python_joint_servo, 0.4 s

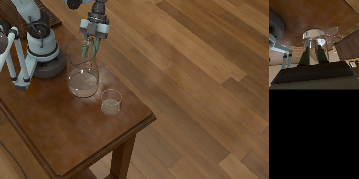R joints -16 -22 119 -36 106 111, 194 -69 155, -11 -62 -78, 99 -17 0, 25. Camera 323 -858 947, 5 64 -77, 99 6 12
arm.servo_j([-0.282, -0.384, 2.070, -0.627, 1.848, 1.932])
arm.gripper.move(0.025)

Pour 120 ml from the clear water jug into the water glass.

arm.servo_j([-0.186, -0.301, 1.877, -0.416, 1.768, 2.001])
arm.gripper.move(0.000)
